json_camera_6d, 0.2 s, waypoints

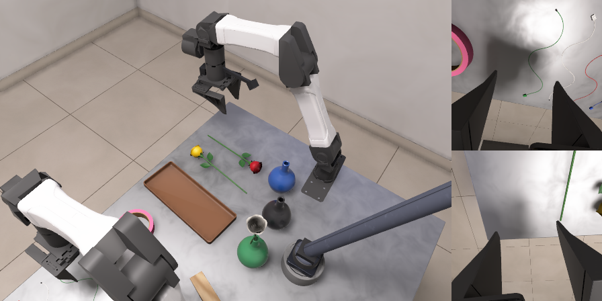R 15 -145 1078, 5 66 75, -50 66 -56, 75. L -302 249 768, -3 64 76, -55 63 -55, 75. Camera 864, 3 -62 -78
{"right": {"position": [0.015, -0.145, 1.078], "rotation": [0.863, 0.345, -0.369, -0.502, 0.663, -0.555], "gripper": 0.075}, "left": {"position": [-0.302, 0.249, 0.768], "rotation": [0.835, 0.438, -0.334, -0.550, 0.628, -0.551], "gripper": 0.075}}

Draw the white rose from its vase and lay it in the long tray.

{"right": {"position": [0.015, -0.145, 1.078], "rotation": [0.863, 0.345, -0.369, -0.502, 0.663, -0.555], "gripper": 0.073}, "left": {"position": [-0.302, 0.249, 0.768], "rotation": [0.835, 0.438, -0.334, -0.550, 0.628, -0.551], "gripper": 0.075}}
